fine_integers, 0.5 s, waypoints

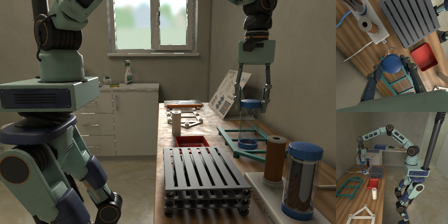R 615 -98 216, -1 0 -100, -95 31 1, 57. Base. Camera 350 -767 354, 2 97 -23, 100 -3 -1
61504,-9758,21603,18498,-25349,-65,5714,0,0,0

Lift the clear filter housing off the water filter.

61393,-8491,14523,12576,-28722,-72,4188,-11,2,-3
